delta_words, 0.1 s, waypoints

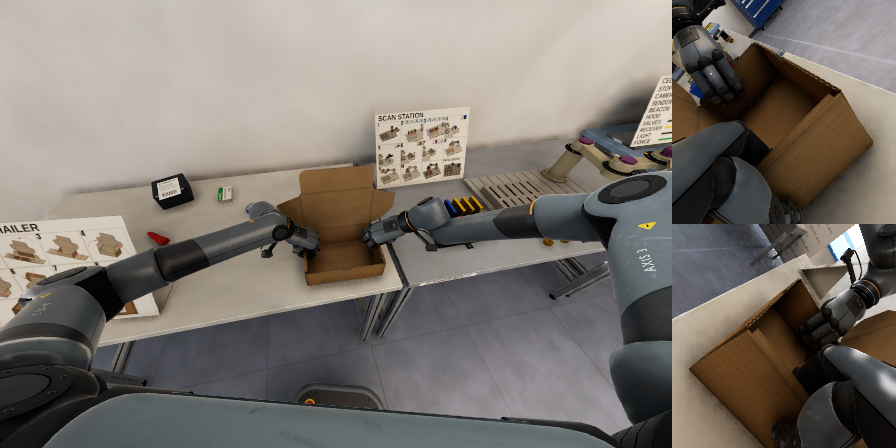R 133 619 438, -11 95 29, -99 -7 -16, 4, tips 15 38 120, 25 58 122, 6 59 122, -14 61 121. L -96 639 408, -8 99 9, -99 -7 -9, 3, tips 16 -33 124, 24 -53 125, 6 -53 124, -13 -52 120. Base. Head 4 50. Camera 666, 0 76 65, 100 0 0

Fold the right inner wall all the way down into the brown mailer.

R right 1 down 14 tipleft 3 close 4t505520492i499490496m500498499r500500500 L right 6 up 1 away 1 cw 1 close 3t504466484i499516492m500506497r500502499 B500500500 E497500
